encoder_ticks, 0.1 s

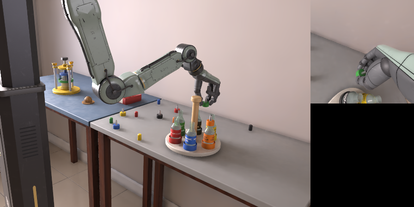R joints 6 10 105 -2 -76 3, 643 -48 151, 4 0 -100, 99 -16 4, 20, tips 20 36 148, 31 73 149, 8 77 149, -13 51 68. Torso joints 744. Base. Camera -277 -937 561, 56 77 -32, 82 -58 4
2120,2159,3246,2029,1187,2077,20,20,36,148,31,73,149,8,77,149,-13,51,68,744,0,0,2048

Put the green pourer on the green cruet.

2159,2087,3363,2143,1127,1922,5,24,69,135,28,57,144,7,61,143,-13,51,68,744,0,0,2048
